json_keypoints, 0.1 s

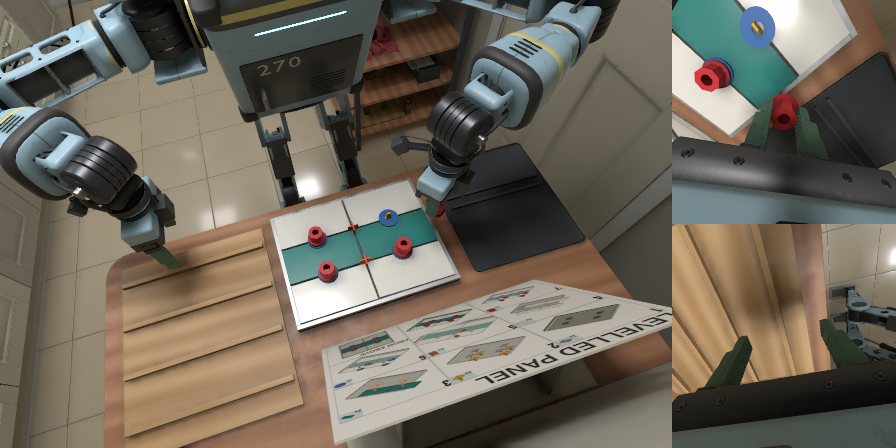R 401 -346 106, 1 1 -100, -100 0 -1, 81. L 481 151 83, 1 0 -100, -57 82 -1, 28. Base. Camera 811 -108 701, -50 9 -86, 30 95 -7
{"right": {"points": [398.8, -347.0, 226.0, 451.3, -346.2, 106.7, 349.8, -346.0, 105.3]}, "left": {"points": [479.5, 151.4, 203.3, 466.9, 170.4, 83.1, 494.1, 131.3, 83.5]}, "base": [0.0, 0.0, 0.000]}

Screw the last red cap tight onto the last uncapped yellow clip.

{"right": {"points": [398.4, -347.0, 225.5, 450.9, -346.2, 106.2, 349.5, -346.0, 104.8]}, "left": {"points": [461.3, 110.4, 201.3, 454.3, 114.7, 81.2, 471.0, 103.8, 81.5]}, "base": [-0.1, -0.1, 0.000]}
